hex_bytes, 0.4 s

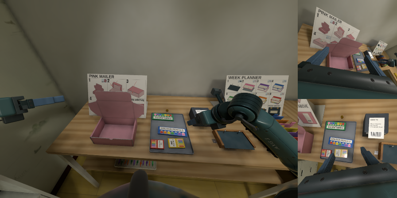R 225 368 310, -15 86 49, 97 2 26, 80. L -347 233 293, 50 38 78, 86 -36 -37, 110. Base. Head -4 38. Camera 571, 0 61 79, 100 0 0

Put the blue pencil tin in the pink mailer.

80080080080080080045E8008008008008008000008E97B4854800800
